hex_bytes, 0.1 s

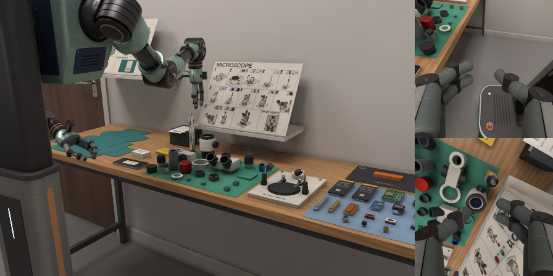R -52 300 1614, 1 100 0, 18 0 98, 35, tips 0 -27 145, 12 25 146, -12 25 147. L -448 431 1351, 77 47 -43, -48 0 -88, 30, tips 0 24 145, 12 -23 146, -12 -23 146. Base. Camera 532, -1 27 96, 100 3 0

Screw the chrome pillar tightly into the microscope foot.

8668398238057FD7D0BA38008008008008008008008008007FC8007FA800800800C41800800800800800800800800800800800800
